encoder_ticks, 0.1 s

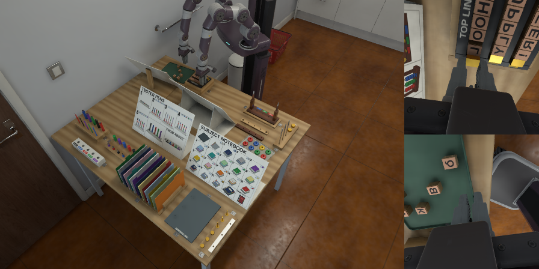R joints -12 32 45 85 1 18 65, 417 -114 65, 0 1 -100, -81 -58 -1, 9. L joints 2 33 30 103 -1 14 -63, 408 201 98, 1 1 -100, -89 -46 -1, 18. Torso joints 795. Base. Camera 1013 1646 1420, -24 -59 -77, -91 41 -3
1915,2407,2565,3016,2059,2249,2788,9,2068,2419,2386,3219,2031,2209,1331,18,795,0,0,2048

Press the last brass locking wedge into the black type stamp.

1915,2407,2565,3016,2059,2249,2788,9,2059,2428,2386,3210,2033,2209,1338,12,795,0,0,2048
